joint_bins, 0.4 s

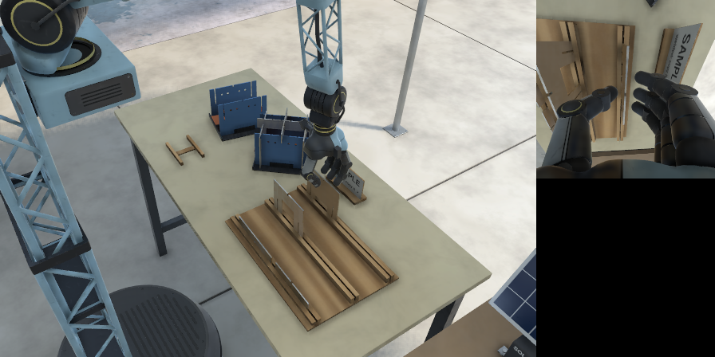R joints 31 64 8 107 -47 7 21, 614 -241 993, 8 0 -100, 100 -4 8, 26, tips 0 -26 176, 30 23 178, 0 23 178, -30 23 178. Torso joints 898. Camera -105 -1020 1940, 41 61 -67, 83 -56 0

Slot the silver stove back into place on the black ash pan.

126 133 125 125 128 125 129 18 128 133 128 128 123 128 128 123 128 128 123 128 128
